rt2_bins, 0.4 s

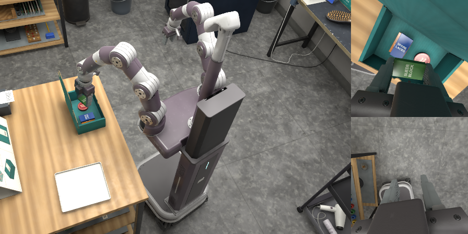R 509 -262 937, 17 0 -98, 0 -100 0, 44. L 385 366 933, -2 13 -99, 99 16 0, 59. Base. Camera -656 839 2400, 39 -44 -81, -61 -78 13

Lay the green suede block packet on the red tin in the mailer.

0 128 128 128 128 128 128 136 163 121 96 128 128 65 101 128 128 128
